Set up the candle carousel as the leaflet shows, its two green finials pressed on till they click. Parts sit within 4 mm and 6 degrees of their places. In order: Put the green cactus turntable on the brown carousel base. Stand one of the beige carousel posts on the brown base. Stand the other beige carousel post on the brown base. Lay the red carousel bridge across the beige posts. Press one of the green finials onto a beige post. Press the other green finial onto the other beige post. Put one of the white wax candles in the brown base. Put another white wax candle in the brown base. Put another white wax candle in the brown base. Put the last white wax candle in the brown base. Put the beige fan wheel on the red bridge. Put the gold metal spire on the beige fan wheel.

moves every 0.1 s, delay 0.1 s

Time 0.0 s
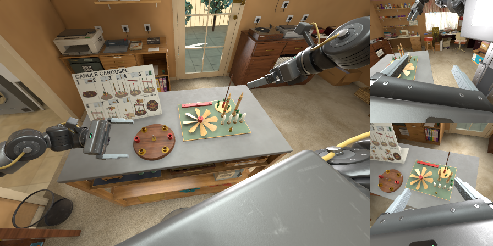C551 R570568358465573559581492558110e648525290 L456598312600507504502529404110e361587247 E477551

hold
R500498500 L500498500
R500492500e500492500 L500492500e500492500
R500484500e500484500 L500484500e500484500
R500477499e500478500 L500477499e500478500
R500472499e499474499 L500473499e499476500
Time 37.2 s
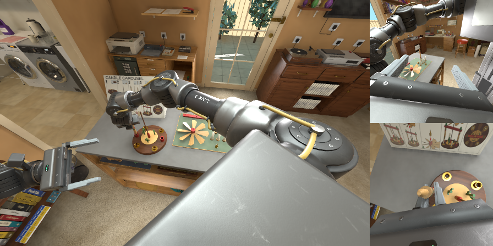C550 R421658381482584551594500534014e488571347 L435599296595507532529529408110e363587206 E461550

R500506500
R500506500
R500506500
R500506500
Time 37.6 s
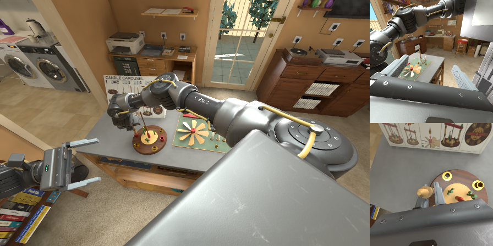C550 R421661381482584551594500534014e488573346 L435599296595507532529529409110e363587206 E461550

R501506500
R501506499
R500506500
R500506500
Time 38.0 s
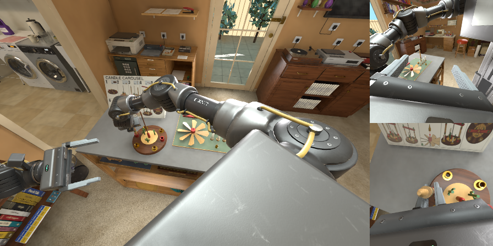C550 R421663380482584551594500534014e488574345 L435599296595507532529529408110e363587206 E461550

R500505500
R501503500500499500500
R501502500
hold
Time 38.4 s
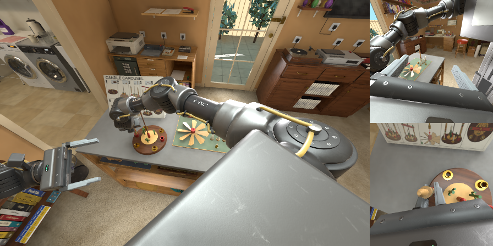C550 R421665381481584551594500534014e488575345 L435599296595507532529529409110e363587206 E461550

hold
R500500500
R500499500500500499526
hold
hold
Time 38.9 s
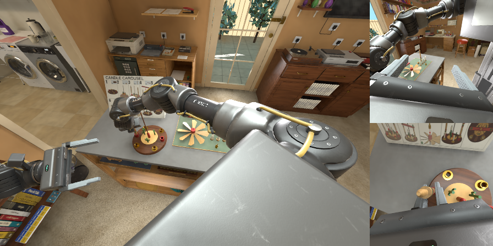C550 R421665381482584551594500534026e488575345 L435599296595507532529529409110e363587206 E461550

hold
hold
R500494500
R500489500
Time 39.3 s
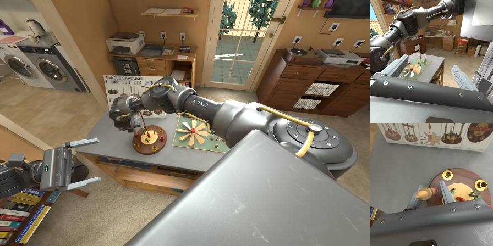C550 R421664381482584551594500534040e488575345 L435599296595507532529529409110e363587206 E461550

R500481500
R501476499
R503472497500501500500
R505474492
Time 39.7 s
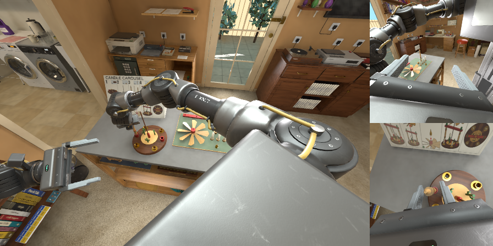C550 R422655380482584551594500534040e489569348 L435599296595507532529529409110e363587206 E461550

R509483484499502500500
R514492477
R521499473500502499500
R526502473500502500500
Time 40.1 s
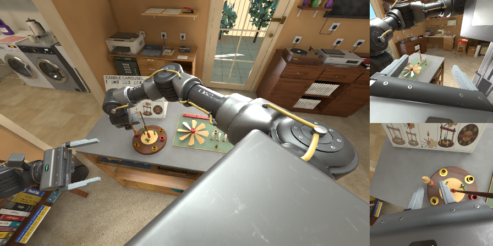C550 R426650373482585550595500532040e491566350 L435599296595507532529529409110e363587206 E461550

R530504476500502500500e509497507
R533505480e507487507
R537505485e508482508
R541506488e511483509
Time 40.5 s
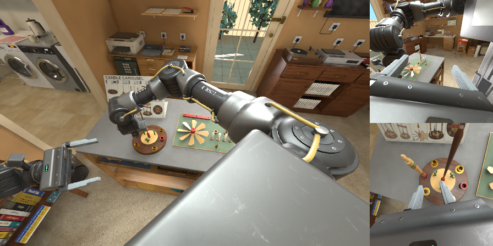C550 R438651364483584551595501531040e495564354 L435598296595507532528529408110e363587206 E461550

R546508493e518489513
R550509497500499499500
R553510502500498499500
R554510505500498500500
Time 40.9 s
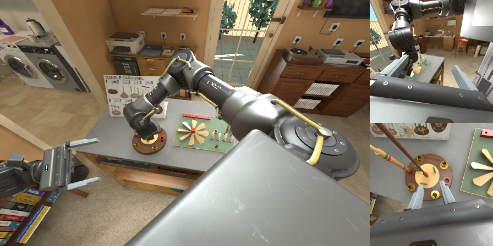C550 R459655362483584551595500532040e506560361 L435598296595507532529529409110e363587206 E461550

R556511507500498500500
R556511507501497500500
R556510508
R555509508501499500500e561511514
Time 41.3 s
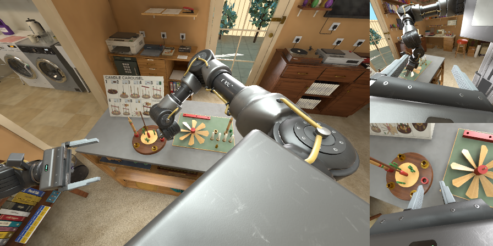C550 R481659365481584551594500535040e526563368 L435598296595507532529529409110e363587206 E461550

R557507509501501501500e572515509
R558505510502502501500e574513503
R558503510503505501500e569508500
R558500510503507501500e566501495
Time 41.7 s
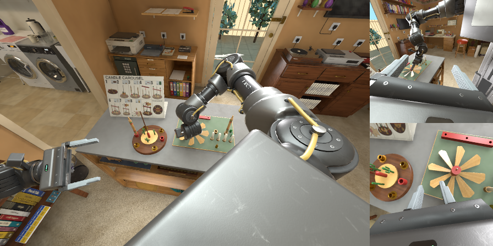C550 R501661369481582553594500534040e547567371 L435598296595507532529529408110e363587206 E461550

R557498510503509501500e565499490
R558495510503511501500e567500484
R558493510504514501500e559500483
R559491511504516500500e549497485
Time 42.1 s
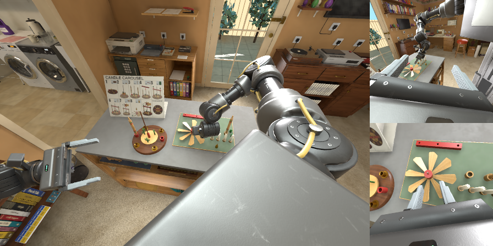C550 R528660373489579560598500517040e580567366 L435598296595507532529529408110e363587206 E461550

R558489512505517500500e534491487
R555488511505518500500e522492492
R555487511505519500500e514492493
R554487511505520499500e511495496
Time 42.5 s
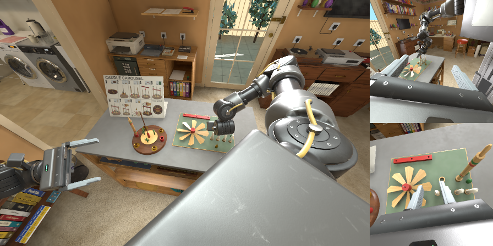C550 R550655378504575566600500493040e591564362 L435598296595507532528529408110e363587206 E461550

R550489511505518499500e510495495
R544492510504515499500
R535500510503511498500
R525506509502508499500
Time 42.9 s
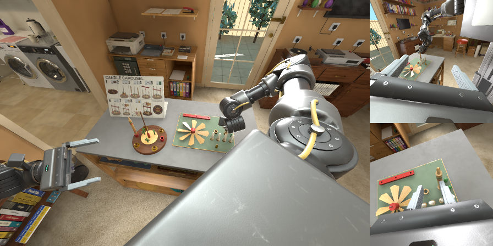C550 R567652381518572567596501474040e596563359 L435599296595507532528528408110e363587206 E461550

R514510507501505499500
R507508505
R501505503
R500502501
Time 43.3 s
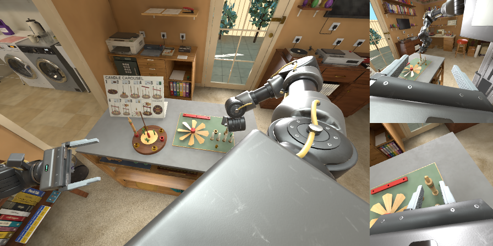C550 R572655384523571567595500468040e602563356 L435598296595507532529529408110e363587206 E461550

hold
hold
hold
hold
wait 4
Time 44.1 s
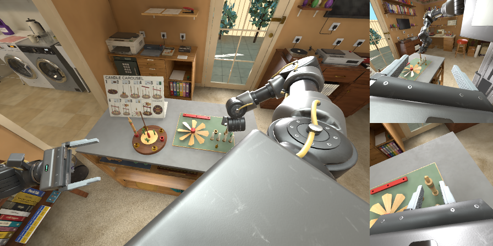C550 R572655384523571567595500468040e602563356 L435598296595507532529529408110e363587206 E461550

R500505501
R500510502
R501516505e511506493
R502519507501499501500e513505489
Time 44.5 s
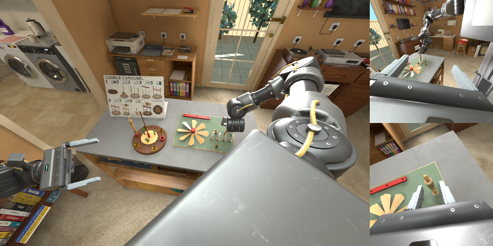C550 R572658385523571567595500468040e602563356 L435598296595507532529529409110e363587206 E461550

R503518507e510504491
R501514506e505504495
R500510504e502504496
R499507502e502504497
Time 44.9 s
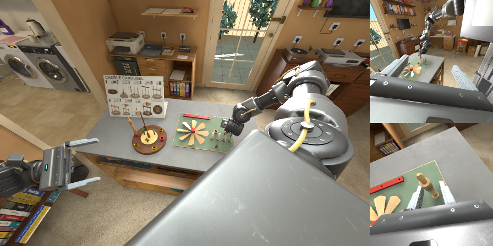C550 R573666388522570567595500468040e605566353 L435598296595507532529529409110e363587206 E461550

R499504501
hold
hold
R500499500500500500468
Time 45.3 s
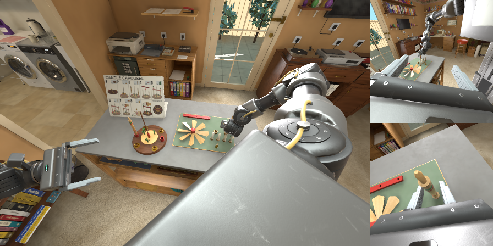C550 R573667388522571567595501469040e606567353 L435598296595507532529529408110e363587206 E461550

hold
hold
hold
hold
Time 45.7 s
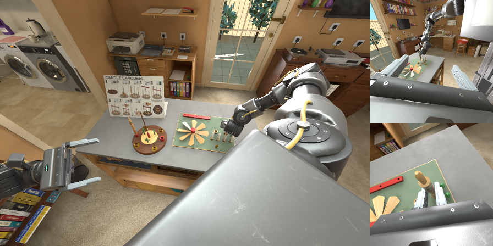C550 R573667388522571567595501469015e606566353 L435598296595507532529529408110e363587206 E461550

hold
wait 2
R500495500
R500489500499500499500
R500483500
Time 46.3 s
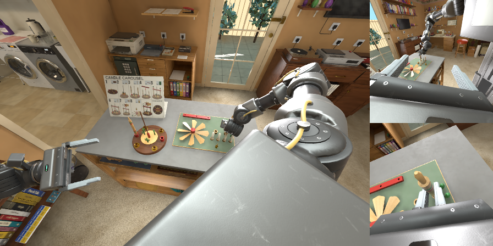C550 R573665388522571567595500469014e606566352 L435598296595507532528529408110e363587206 E461550

R500481500
R496481502500499500500
R490483504501497500500
R477489508501494500500
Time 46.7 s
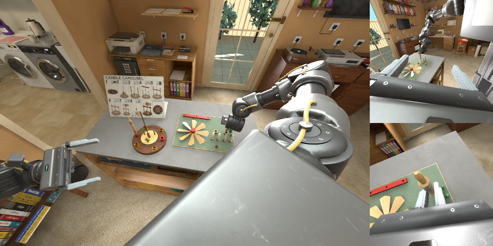C550 R572658389521571567595500470014e608564352 L435598296595507532528529409110e363587206 E461550

R465494512500491500500
R453497515500488500500
R445497516500486500500
R441497514500485500500e469503518
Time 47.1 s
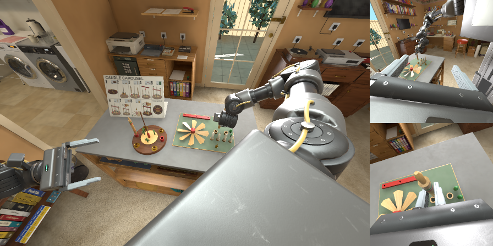C550 R554655394510571570599500486014e600565357 L435598296595507532529529408110e363587206 E461550

R441496511500485500500
R441495507500486500500
R443495503500487500500
R445494499500488500500
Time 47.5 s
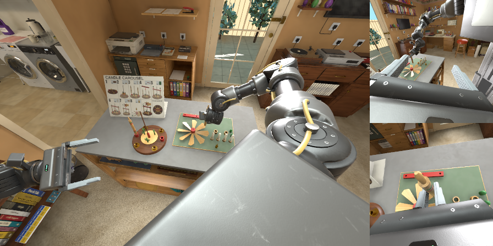C550 R530654397497571571600499505014e586567364 L435598296595507532529529408110e363587206 E461550

R446493496500489501500
R446493490500489501500
R447493485500489500500e456502511
R446494481500488500500
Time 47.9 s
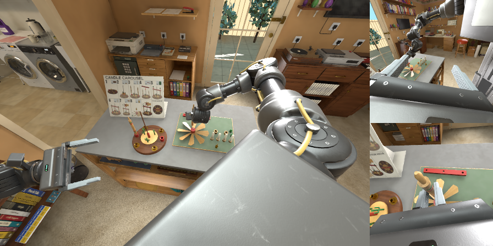C550 R511651394487571569598500519014e576568367 L435598296595507532528529408110e363587206 E461550

R445495479500487500500
R444497477500485500500
R444498475500484500500
R446499475500483500500e470501503
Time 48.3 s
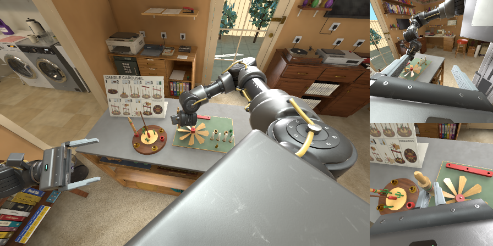C550 R489649386474571566593499537014e559569370 L435598296595507532529529408110e363587206 E461550

R448499474500482501500e474499500
R455499477500483501500
R463501481500486500500
R474507487500490500500
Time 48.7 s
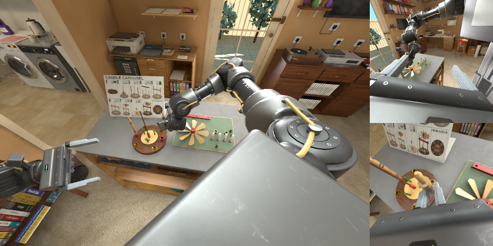C550 R467650375458571557580499559014e546570370 L435598296595507532529529408110e363587206 E461550

R484513491500493501500
R493514496
R498511499
R501506500
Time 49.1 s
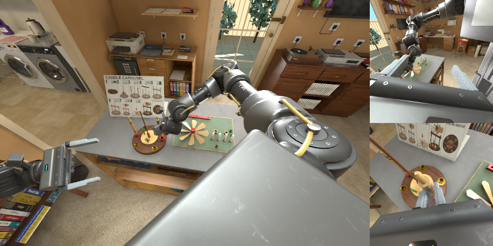C550 R463655373455570555577500564014e544573369 L435598296595507532528529408110e363587206 E461550

R501502500
hold
hold
R500501500
R501504500
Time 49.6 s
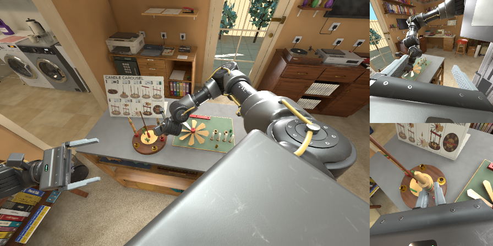C550 R463655373454570555577500564014e544574369 L435598296595507532529529409110e363587206 E461550

R501506500
R501506500
R500505500
R500506499
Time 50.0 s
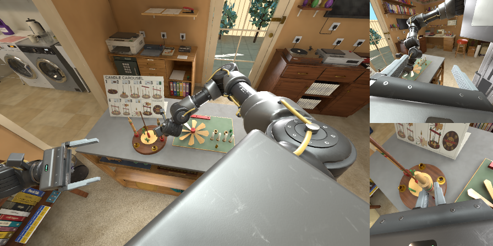C550 R463658373455570555577500564014e544575369 L435598296595507532529529408110e363587206 E461550

R500507500
R500500500
hold
hold
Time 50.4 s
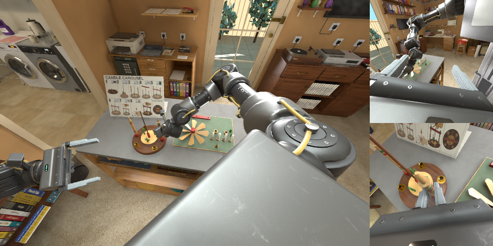C550 R463658373454570555577500564014e544576369 L435598296595507532529529409110e363587206 E461550

hold
hold
hold
R500496500
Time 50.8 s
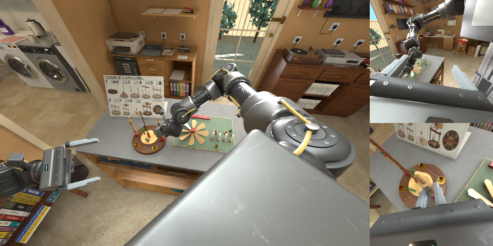C550 R463658373454570555577500564014e544575369 L435598296595507532528529409110e363587206 E461550

R500493500
R500493500
hold
hold
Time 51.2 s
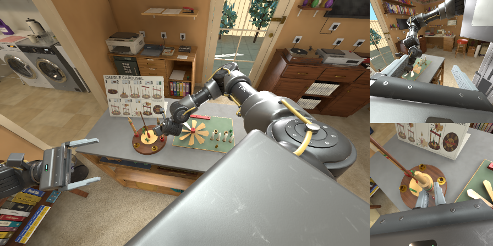C550 R463656373454570554577500564014e545574369 L435598296595507532528529408110e363587206 E461550

hold
hold
R500501500499500499500
R500504500
R500505500
